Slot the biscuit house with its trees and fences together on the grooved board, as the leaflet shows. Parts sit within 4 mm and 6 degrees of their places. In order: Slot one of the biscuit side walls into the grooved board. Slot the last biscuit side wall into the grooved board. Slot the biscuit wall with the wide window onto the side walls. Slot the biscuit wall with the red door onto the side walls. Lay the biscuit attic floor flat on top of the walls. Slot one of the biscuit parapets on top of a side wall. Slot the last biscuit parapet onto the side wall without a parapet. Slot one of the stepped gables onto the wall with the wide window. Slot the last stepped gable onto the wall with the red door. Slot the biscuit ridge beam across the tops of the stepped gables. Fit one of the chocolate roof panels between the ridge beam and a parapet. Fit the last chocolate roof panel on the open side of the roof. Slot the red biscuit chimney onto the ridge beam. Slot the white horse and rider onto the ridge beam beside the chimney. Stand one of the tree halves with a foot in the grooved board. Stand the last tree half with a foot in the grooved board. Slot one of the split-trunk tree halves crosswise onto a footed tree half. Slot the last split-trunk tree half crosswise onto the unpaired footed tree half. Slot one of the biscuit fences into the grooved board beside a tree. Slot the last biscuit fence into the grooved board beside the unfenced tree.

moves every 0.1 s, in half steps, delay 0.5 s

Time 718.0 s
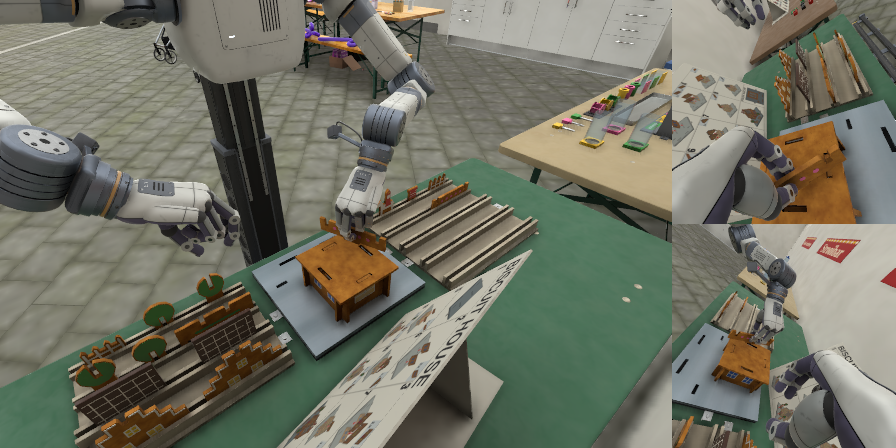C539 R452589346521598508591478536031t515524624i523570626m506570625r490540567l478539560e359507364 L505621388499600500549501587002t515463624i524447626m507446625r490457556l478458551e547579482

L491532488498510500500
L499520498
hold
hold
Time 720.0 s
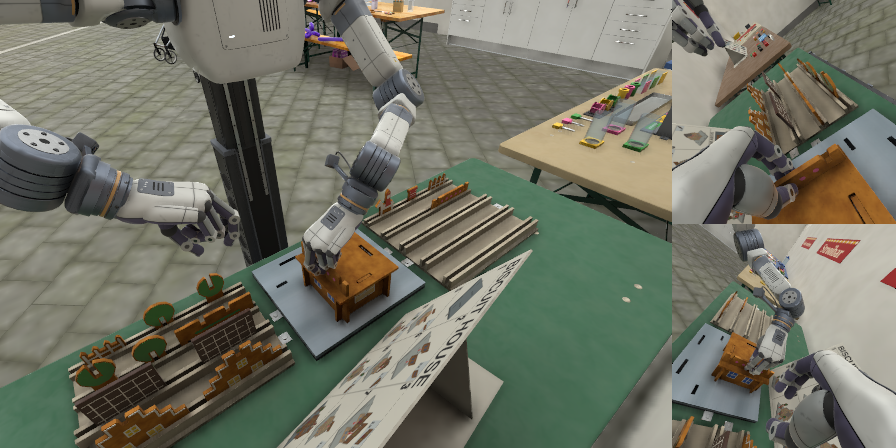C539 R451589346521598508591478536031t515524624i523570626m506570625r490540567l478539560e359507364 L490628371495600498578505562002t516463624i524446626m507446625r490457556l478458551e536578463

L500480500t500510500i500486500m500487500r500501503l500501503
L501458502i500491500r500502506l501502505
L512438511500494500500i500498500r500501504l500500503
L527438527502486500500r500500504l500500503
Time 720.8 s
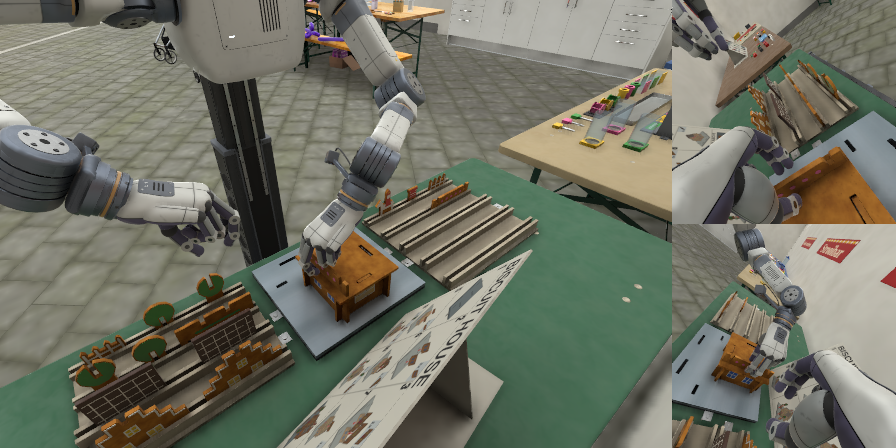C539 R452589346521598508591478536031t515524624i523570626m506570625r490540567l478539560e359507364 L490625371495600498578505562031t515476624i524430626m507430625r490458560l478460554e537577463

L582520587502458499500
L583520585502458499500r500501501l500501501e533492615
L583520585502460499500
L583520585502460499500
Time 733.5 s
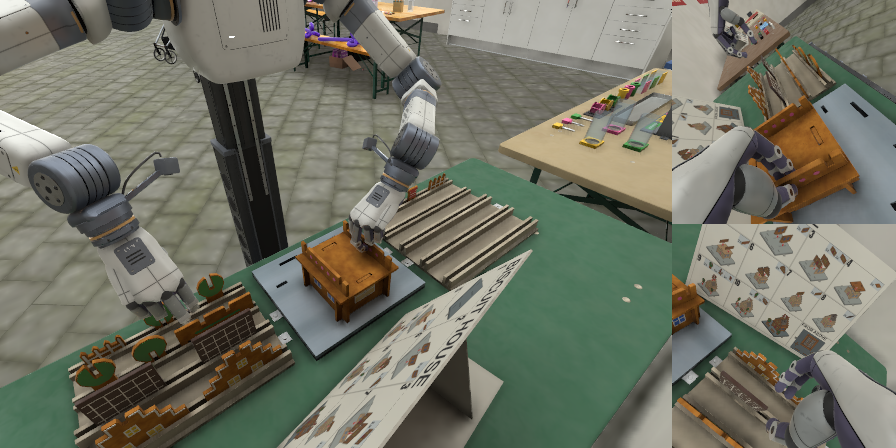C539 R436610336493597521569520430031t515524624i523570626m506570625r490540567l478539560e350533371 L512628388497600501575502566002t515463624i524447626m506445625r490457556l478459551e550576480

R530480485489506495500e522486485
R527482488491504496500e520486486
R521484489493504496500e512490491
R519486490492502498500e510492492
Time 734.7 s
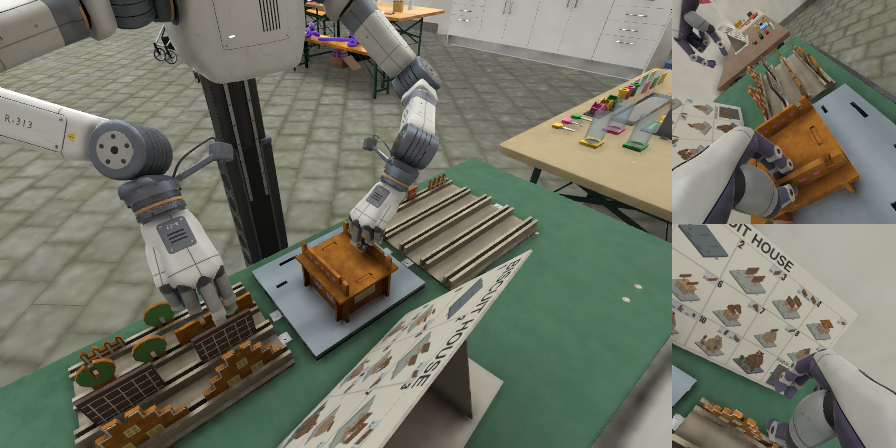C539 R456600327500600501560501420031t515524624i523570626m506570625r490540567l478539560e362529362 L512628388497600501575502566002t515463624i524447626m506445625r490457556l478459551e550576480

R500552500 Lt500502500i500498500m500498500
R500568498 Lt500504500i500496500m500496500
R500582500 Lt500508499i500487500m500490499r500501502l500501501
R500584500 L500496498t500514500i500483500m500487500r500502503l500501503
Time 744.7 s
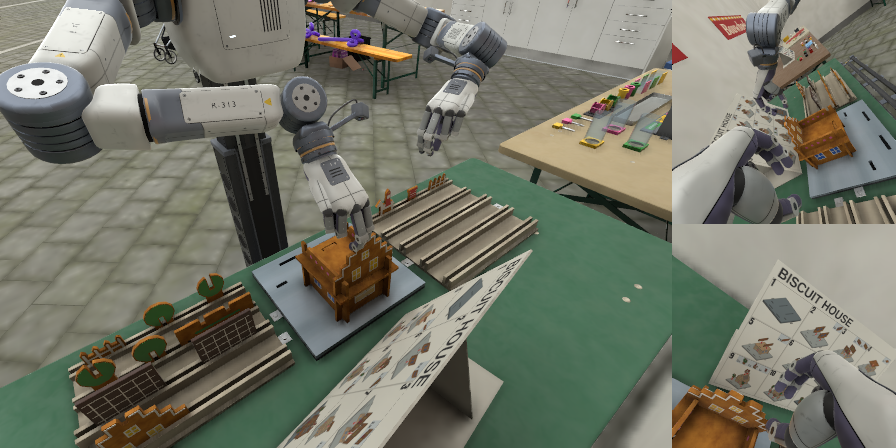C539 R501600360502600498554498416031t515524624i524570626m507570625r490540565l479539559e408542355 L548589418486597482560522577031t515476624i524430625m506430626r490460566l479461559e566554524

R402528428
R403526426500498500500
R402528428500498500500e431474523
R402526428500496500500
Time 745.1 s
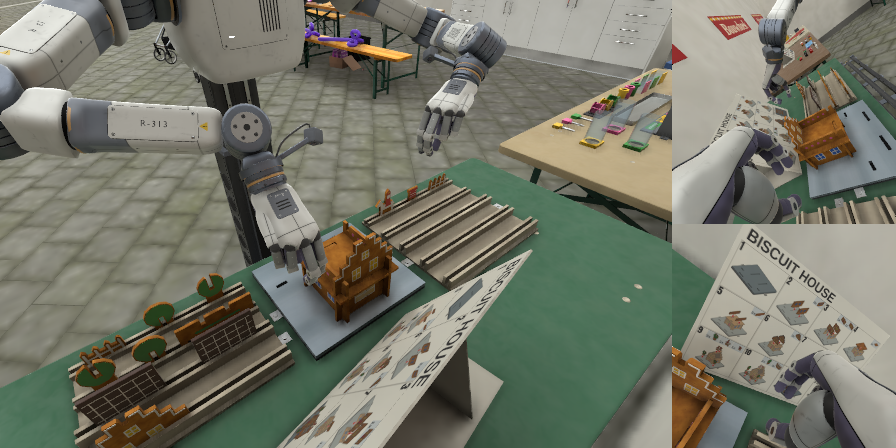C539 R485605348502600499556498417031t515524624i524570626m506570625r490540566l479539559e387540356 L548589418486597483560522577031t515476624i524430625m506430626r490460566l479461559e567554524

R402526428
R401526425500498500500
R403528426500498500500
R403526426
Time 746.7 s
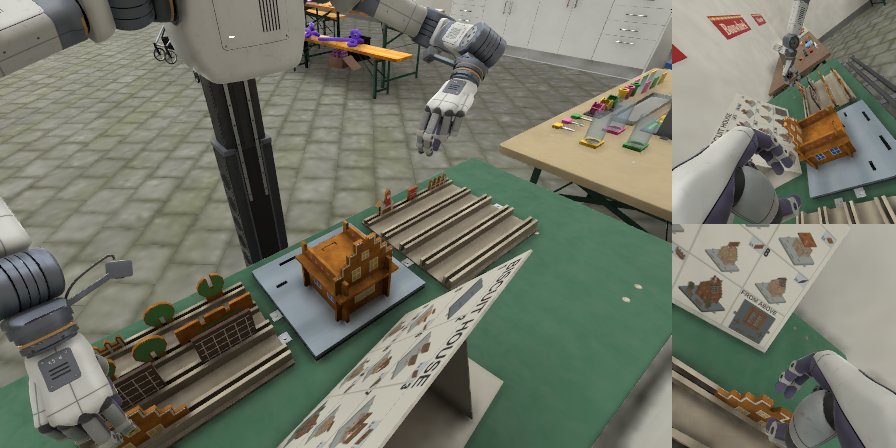C539 R421629300500600500560500420031t515524624i524570626m506570625r490540566l479539559e358532365 L548589418486598483560522577031t515476624i524430625m506430626r490460566l479461559e567554524

R500542500i500494500m500495500
R500536500t500503501i500494500m500495500
R500524500t499503501i500494500m500495500
R500512500500500502500t499504500i500493500m500495500
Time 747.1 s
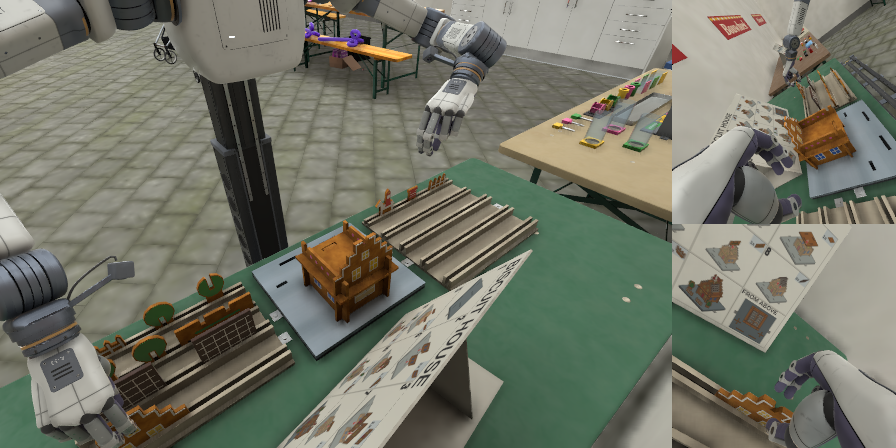C539 R421630301500600500560500420031t515524624i524570626m506570625r490540566l479539559e358532365 L548589418486598483560522577031t515476624i524430625m506430626r490460566l479461559e567554524

R500502498t500506500i500493500m500495500
Rt500506500i500493500m500495500
Rt500506500i500494500m500494500
Ri499497499m500494500
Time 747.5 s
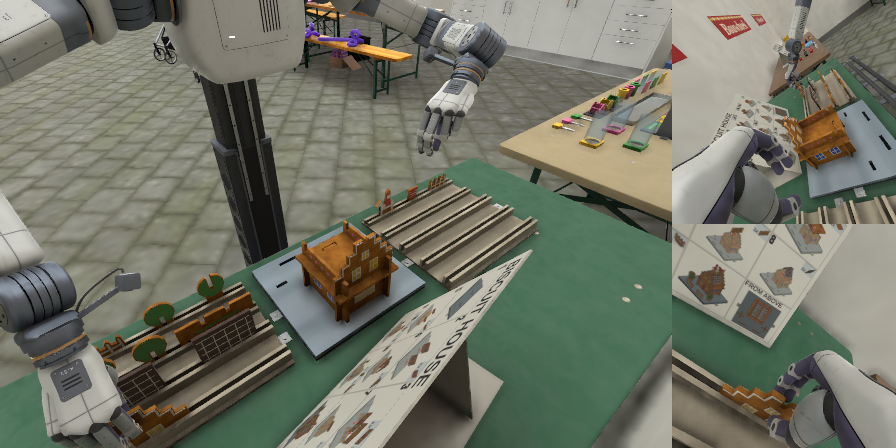C539 R421636301500600501559501420020t516528624i524562626m506564625r490540566l479539559e361536364 L548589418486598483560522577031t515476624i524430625m506430626r490460566l479461559e567554524

Ri499495498m500499499
Rt501511497i499494498m499498498r500500499l500500499
Rt502518493i498493497m499496497r500500497l501500497
Rt502522492i497491497m499494497
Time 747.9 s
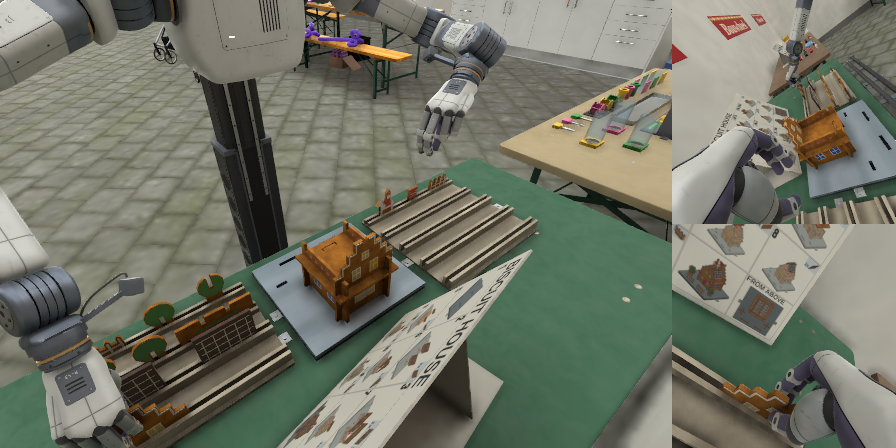C539 R421638300499600501559501420008t515533625i524555626m506558626r490540566l479539559e362536364 L548589418486598483560522577031t515476624i524429625m506430626r490460566l479461559e567554524

Rr500500497l501501497
R500494500t502519493r500500497l501501497
R500474500r500500497
R501452502r500500497l500500498
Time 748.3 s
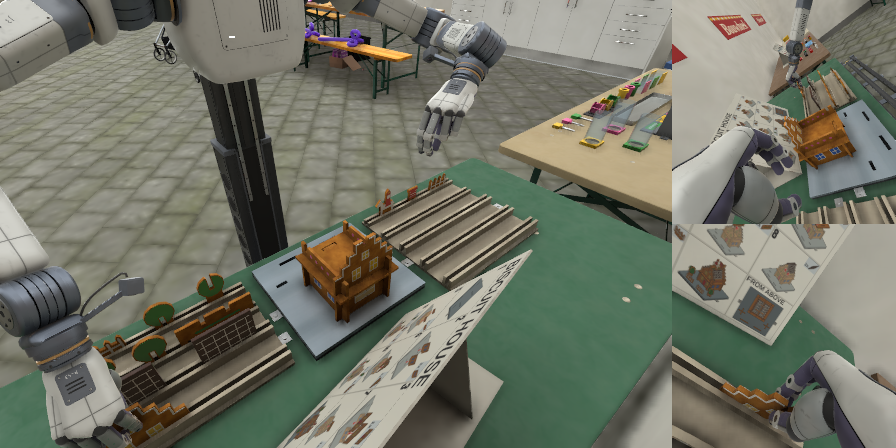C539 R421638300499600501559501419003t515533626i524551626m506553625r490540566l479539559e362536364 L548589418486598483560522577031t515476624i524430625m506430626r490460566l479461559e567554524

R506432508
R514424520r500501497l500500498
R536432546
R557448573
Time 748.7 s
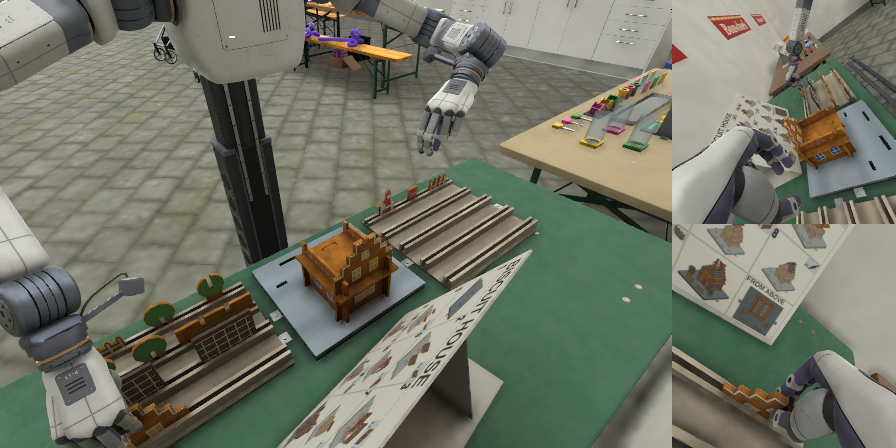C539 R421637301499600501559501419002t515535625i524552626m505552624r490540562l479540555e362536364 L548589418486598483560522577031t515476624i524430625m506430626r490460566l479461559e567554524

R573460591m500493496r499501499l500501499
R574466594e498498501
R578470597e505498495
R578470597r500502499l500501499
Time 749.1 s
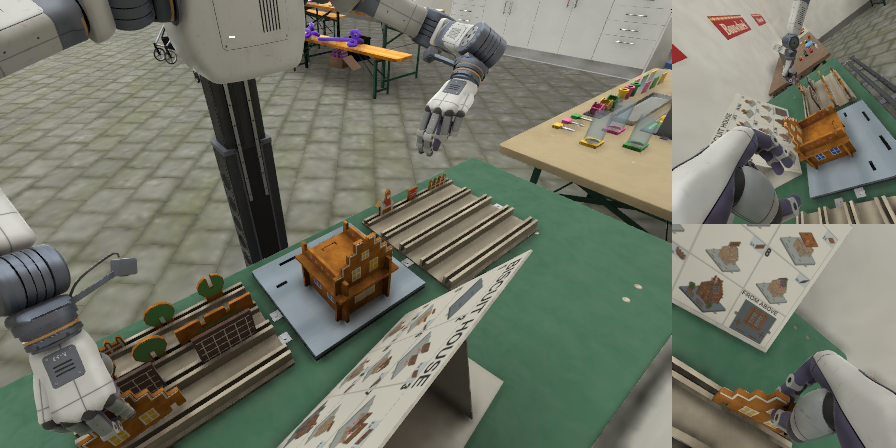C539 R422627302499600500559501419001t514536625i524551626m505553625r491540559l479540553e357532366 L548589418486598483560522577031t515476624i524430625m506430626r490460566l479461559e567554524

R577470598
R576468596498500500500
R576470596
R576470596
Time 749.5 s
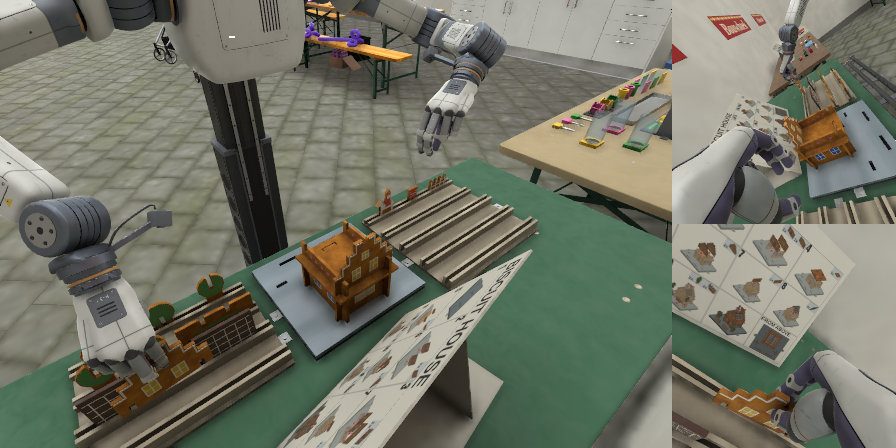C539 R434618317499600500559501419001t514536624i524551626m506553624r490541557l479541551e354530368 L548589418486598483560522577031t515476624i524430625m506430626r490460566l479461559e567554524

R576470596e560522473
R576470596500498500500e570522471
R576470594e581520470
R576470596
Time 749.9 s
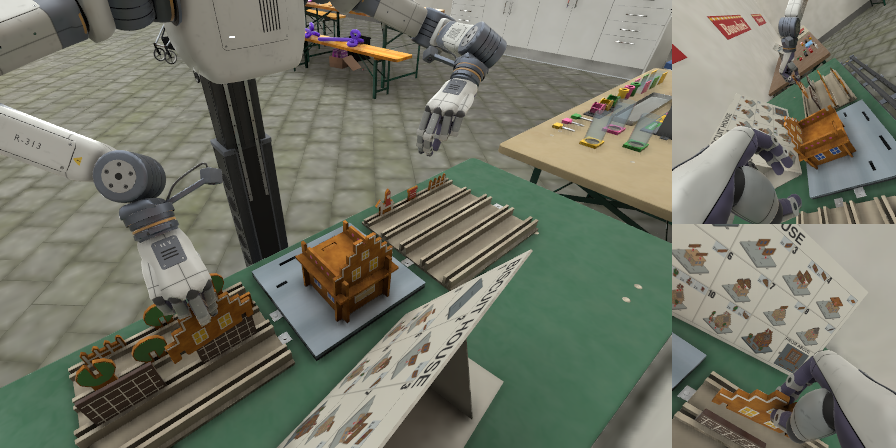C539 R448612335499600500559500419001t514536624i524551626m506553624r490543556l478542551e358532366 L548589418486598483560522577031t515476624i524429625m506430626r490460566l479461559e567554524

R576470596
R576468596
R576468596e622528490
R574474596500500500500e626526497
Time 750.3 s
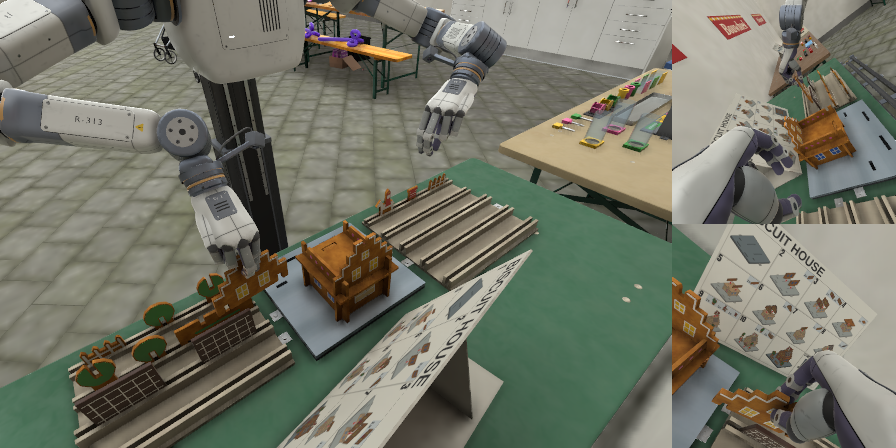C539 R463606353499600499559500420001t514536624i524551626m506553624r490543556l478542551e368536361 L548589418486598483560522577031t515476624i524429625m506430626r490460566l479461559e567554524

R570492588e621530508
R560516576e603536518
R538536548e563534519
R517542523t504518493m500492496e527526515
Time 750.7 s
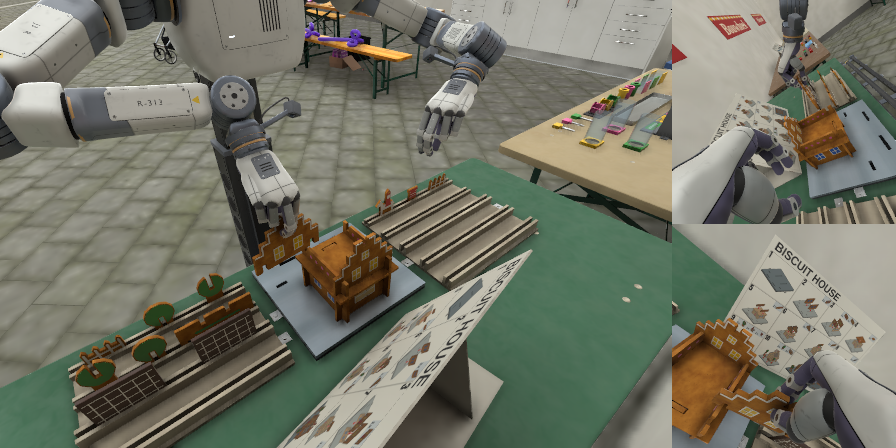C539 R477600371500600499560499420001t514536624i524551626m506553624r490543556l478542551e387542357 L548589418486598483560522577031t515476624i524429625m506430626r490460566l479461559e567554524

R503530505
R498514500
hold
R500500500
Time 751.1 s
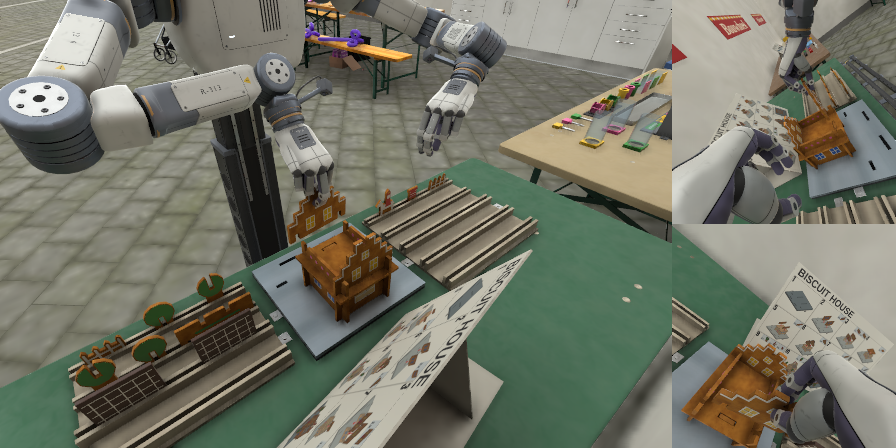C539 R489598386500600499560499420001t514536624i524551626m506553624r490543556l478542551e409548357 L548589418486598483560522577031t515476624i524430625m506430626r490460566l479461559e567554524

hold
hold
R500500500497508495500
R500504500496516491500
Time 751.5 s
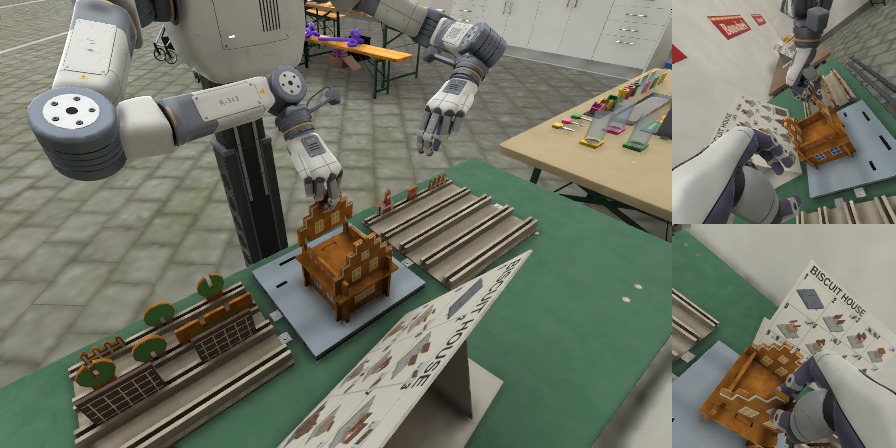C539 R493604391500600499560499420001t515536624i524551626m507553624r490543556l478542551e413551359 L548589418486598483560522577031t515476624i524430625m506430626r490460566l479461559e566554524

R500510502496516491500
R500512500
R500516500500502500500
R500520500
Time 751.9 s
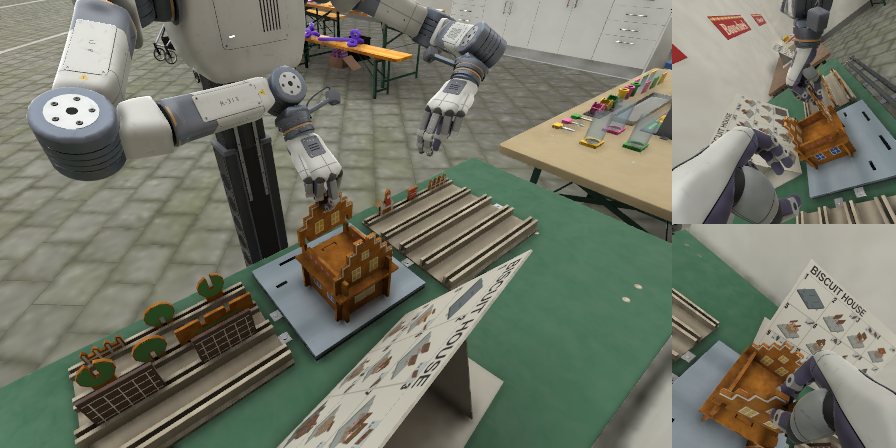C539 R493604391499600499560499420001t515536624i524551626m507553624r490543556l478542551e413551359 L548589418486598483560522577031t515476624i524430625m506430626r490460566l479461559e566554524

R500530500
R500536500
R500538500e499512506
R501532502t504518494i498492497m498491495e501508504
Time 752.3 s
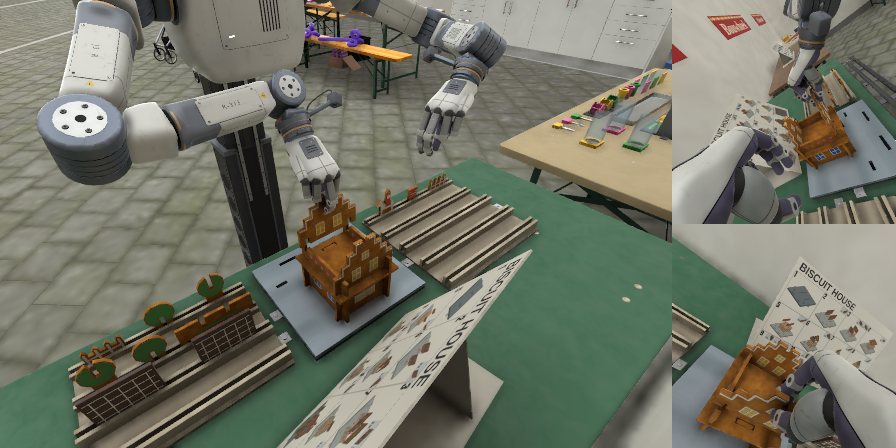C539 R493605391504600497553495415001t515536624i524551626m507553624r490543556l478542551e413554361 L548589418486598483560522577031t515476624i524430625m506430626r490460566l479461559e566554524

R502518500
R500508502
hold
Rm500492496
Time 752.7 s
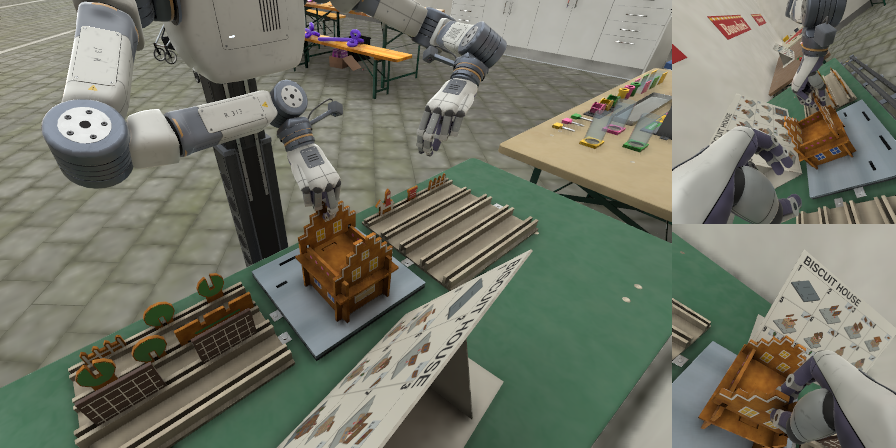C539 R493611391503600497553496415001t515536624i524551626m507553624r490543556l478542551e413557362 L548589418486598483560522577031t515476624i524430625m506430626r490460566l479461559e566554524

hold
Rt502509497i499496498m500496498
R500500498t500499500i500499500m499500500
R500498498t500498500i500502500m500502500
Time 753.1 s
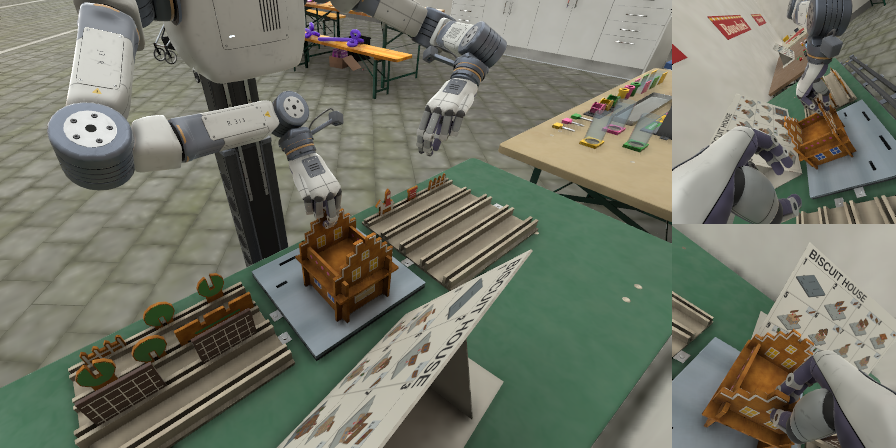C539 R493615391504600497553495415001t515536624i524552626m505553624r490543556l478542551e413558362 L548589418486598483560522577031t515476624i524430625m506430626r490460566l479461559e566554524

Rt500496500i500504500m500504500
Rt501491499i500513499m500511500r500499502l500499501
R500500500t501487500i500518500m501514501r500497503l501498505
R500488500t500493500i499514500r500498506l500499504
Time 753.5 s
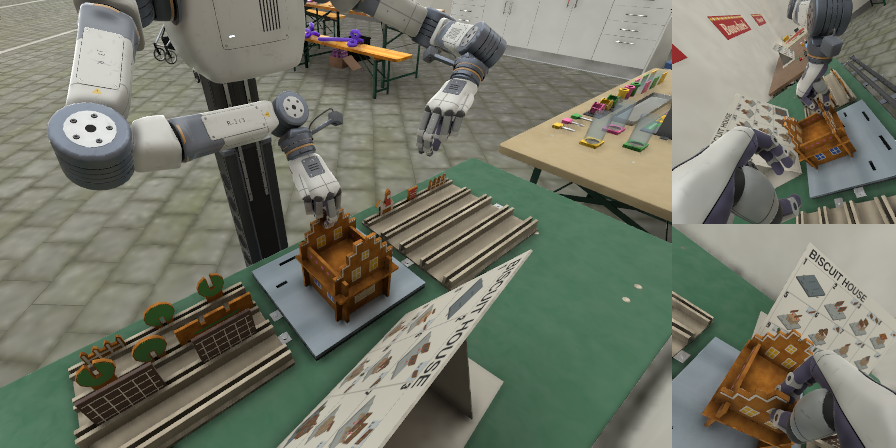C539 R493615391504600497553495415002t515535624i524552626m505553624r490543556l478542551e413558362 L548589418486598483560522577031t515476624i524430625m506430626r490460566l479461559e566554524

R500470500i499506500r500499504l500499503
R500448500t500501500l500499504
R500434500r500500502l501499504
R484440490r500500502e488468483
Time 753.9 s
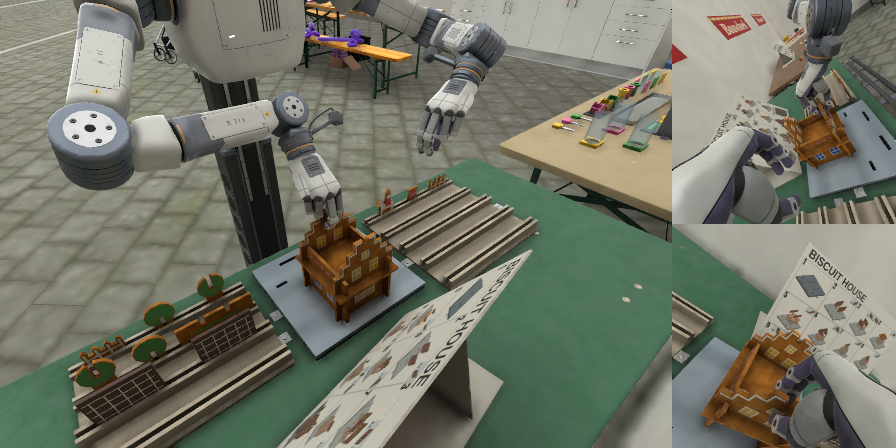C539 R493615391503600497553496415018t515528624i524560626m505562624r490542557l478541551e413558362 L548589418486598483560522577031t515476624i524429625m506430626r490460566l479461559e566554524

R457464473500498500500r500500502e452464478
R430500457501496502500r500500502l500500501
R416530447r500500502
R409546441501496502500r500500502
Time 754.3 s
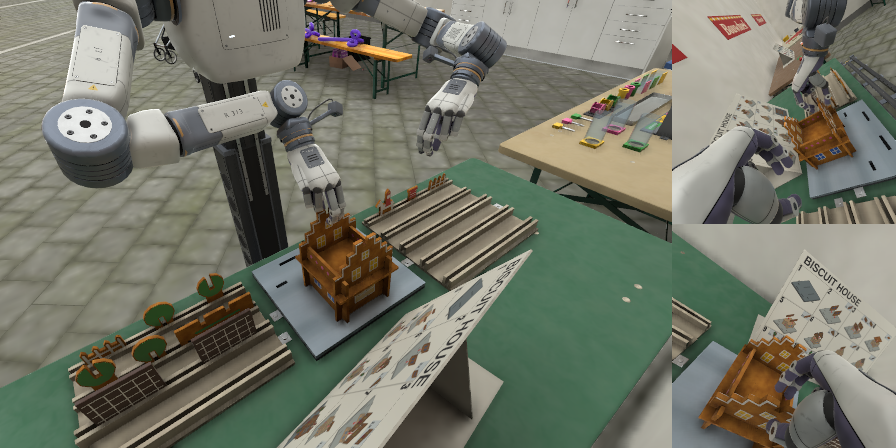C539 R493608391504600497553495415031t515523624i523570626m506569625r490540562l478539557e413556362 L548589418486598483560522577031t515476624i524430625m506430626r490460566l479461559e566554524

R407554441e375478507
R409554443501496502500e382470513
R411554444501496502500e389468519
R411554442501496502500e396468525
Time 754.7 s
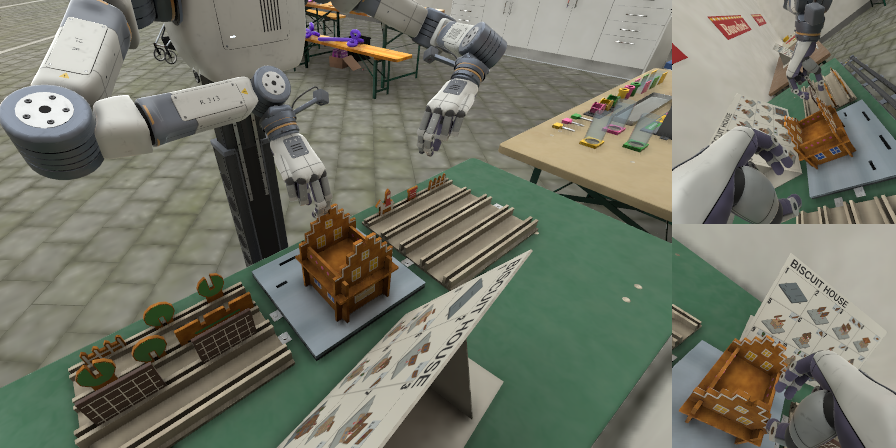C539 R485603386503600497554496416031t515523624i523570626m506569625r490540565l479539559e405550358 L548589418486597482560522577031t515476624i524430625m506430626r490460566l479461559e566554524

R409554441502496500500e402468530
R409552441502496500500e412468533
R409554443e423468531
R414556447501496502500
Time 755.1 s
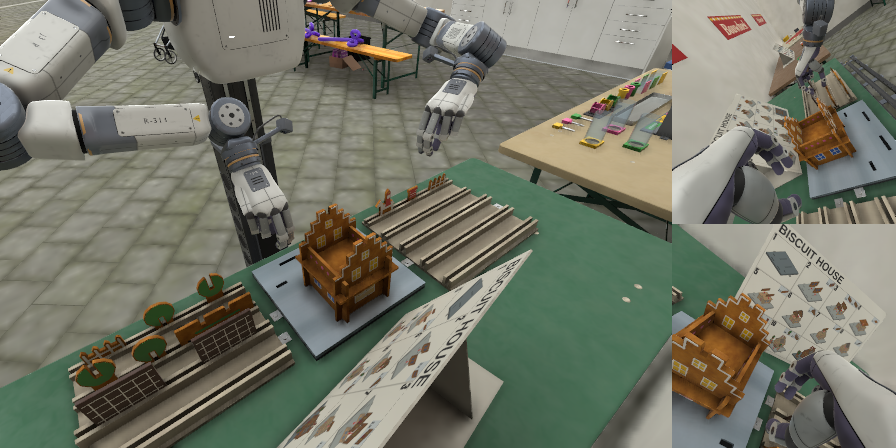C539 R469612376502600498556497417031t515523624i523570626m506569625r490540566l478539559e382546359 L548589418486597483560522577031t515476624i524430625m506430626r490460566l479461559e566554524

R421558451
R439556461
R464552477500498500500
R486538490
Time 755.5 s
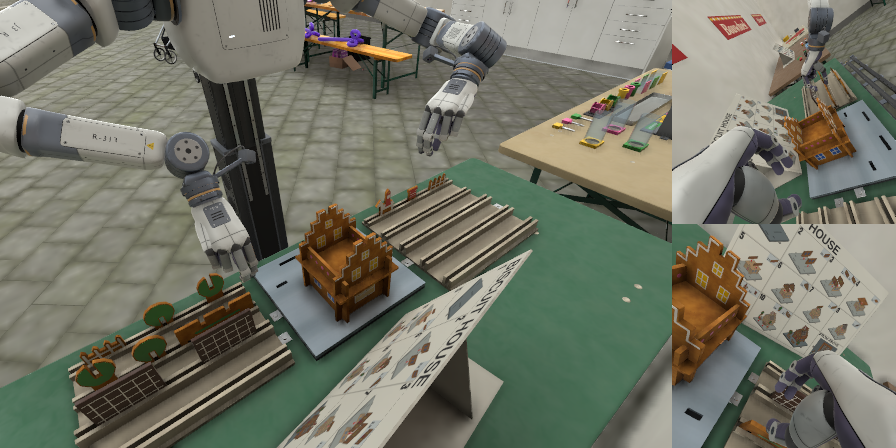C539 R450623364501600499558499419031t515523624i523570626m506569625r490540566l478539559e363540364 L548589418486597483560522577031t515476624i524429625m506430626r490460566l479461559e566554524

R499520498
hold
hold
hold
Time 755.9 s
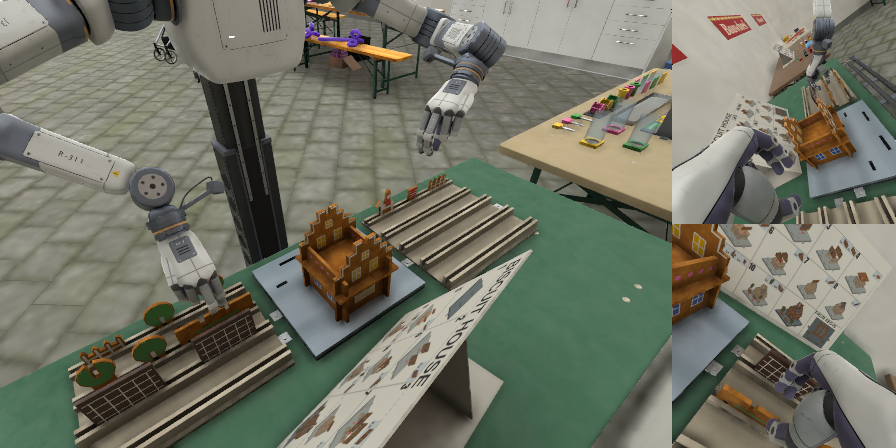C539 R436634356500600500560500420031t515523624i523570626m506569625r490540566l478539559e354537369 L548589418486598483560522577031t515476624i524430625m506430626r490460566l479461559e567554524

R502518500t500505500i500494500m500495500
R504536501
R504546501498502500500t500505500i500494500m500495500
R502540500t500504500i500494500m500495500
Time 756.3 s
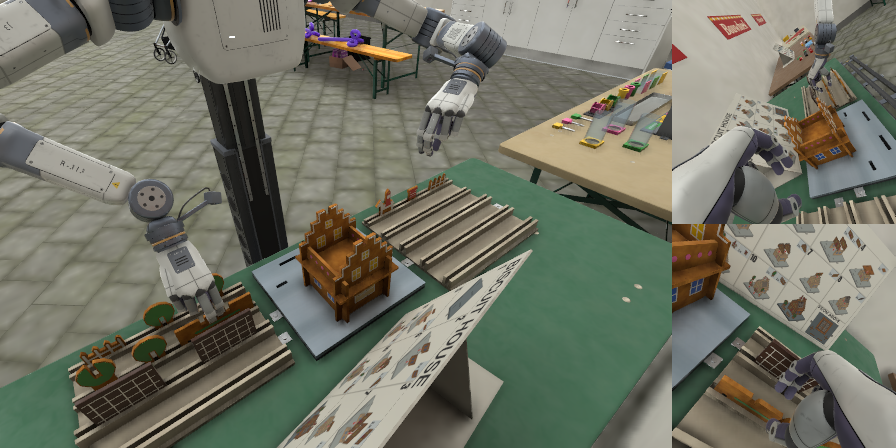C539 R435638355500600500560500420031t515523624i523570626m506569625r490540566l478539559e354538370 L548589418486598483560522577031t515476624i524430625m506430626r490460566l479461559e567554524

R502526500t500504500i500494500m500495500
R500514500t500504500i500493500m500495500
Rt500504500i500493500m500495500
Rt500504500i500493499m500495500
Rt500504500i500494499m500495500
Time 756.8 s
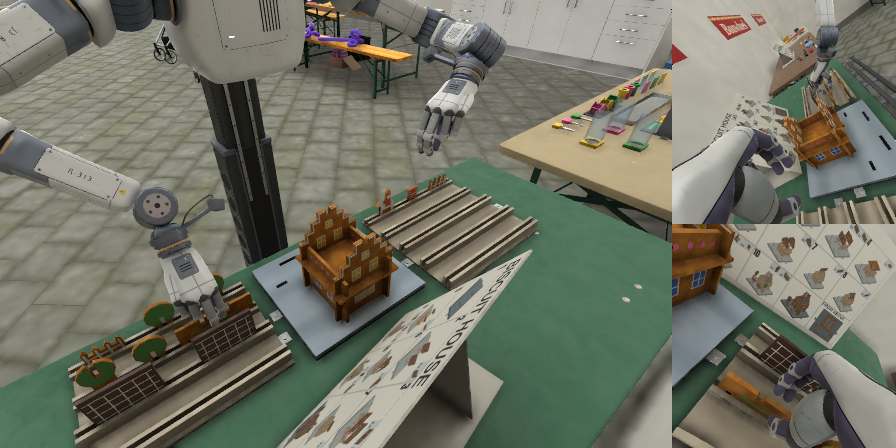C539 R436643355500600500560500420021t515528624i523564626m506565625r490540566l478539559e357542369 L548589418486598483560522577031t515476624i524430625m506430626r490460566l479461559e567554524

Rt499500500i500498500m500495500
Rt500503499i499497499m500499499
Rt501510497i498495498m500497498r500500498l500501499
Rt502517494i498492496m500495496r500500497l501500497
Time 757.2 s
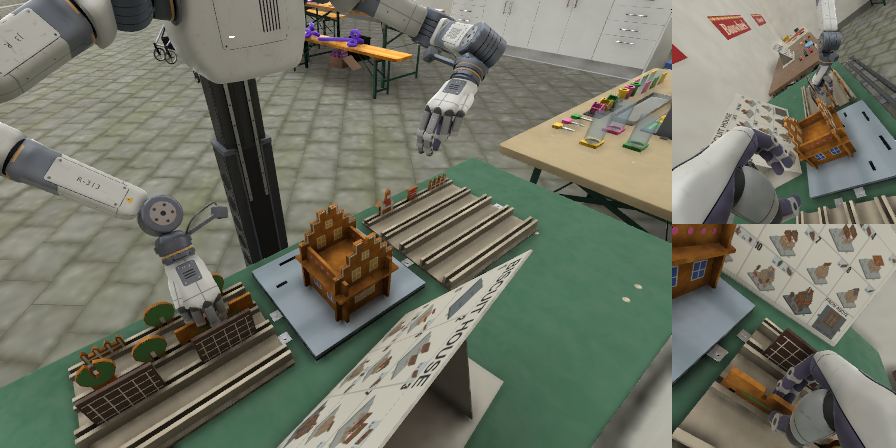C539 R436646355500600499559499420010t515532624i524557626m506559625r490540566l478539559e358544369 L548589418486598483560522577031t515476624i524430625m506430626r490460566l479461559e567554524

Rt502518493i498491496m500494496l501501497
R500496500t502517494i498490496m500493497r500500497
R500492502m499493497r500500497l501500498
R500474500t501516495r500500497l500500498
